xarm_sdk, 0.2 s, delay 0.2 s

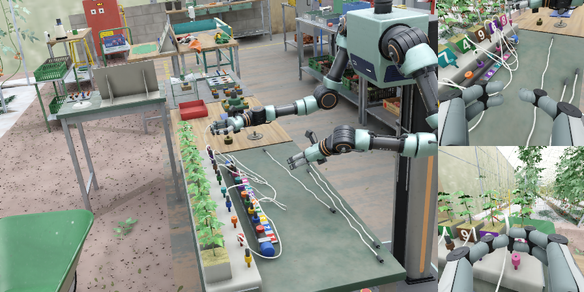R 725 -184 157, 94 33 -6, 34 -94 2, 2, tips 0 -11 129, 12 5 131, -12 10 131. L 452 197 135, 55 -61 -57, -80 -57 -17, 20, tips 0 19 130, 12 -18 131, -12 -18 130. Base. Camera 770 1579 843, -4 -92 -40, -99 9 -12
right.set_servo_cartesian([725.0, -183.8, 156.9, 162.7, -86.5, 37.0])
right.set_gripper_position(11)
right.move_thumb(0.0, -11.4, 129.1)
right.move_index(11.5, 5.0, 131.3)
right.move_middle(-11.5, 9.6, 130.8)
left.set_servo_cartesian([451.6, 196.7, 134.6, -163.8, -53.4, -67.7])
left.set_gripper_position(137)
left.move_thumb(0.0, 19.3, 129.7)
left.move_index(11.5, -18.3, 130.5)
left.move_middle(-11.5, -17.9, 130.1)
base.move(0.0, 0.0, 0.0)

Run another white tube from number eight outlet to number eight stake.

right.set_servo_cartesian([753.0, -183.1, 132.8, 161.3, -86.4, 37.2])
right.set_gripper_position(0)
right.move_thumb(0.0, 5.8, 118.0)
right.move_index(11.5, -10.0, 121.3)
right.move_middle(-11.5, -5.4, 121.7)
left.set_servo_cartesian([425.2, 214.5, 138.6, -165.1, -42.3, -68.7])
left.set_gripper_position(136)
left.move_thumb(0.0, 19.9, 129.7)
left.move_middle(-11.5, -17.8, 130.1)
base.move(0.0, -0.1, 0.0)
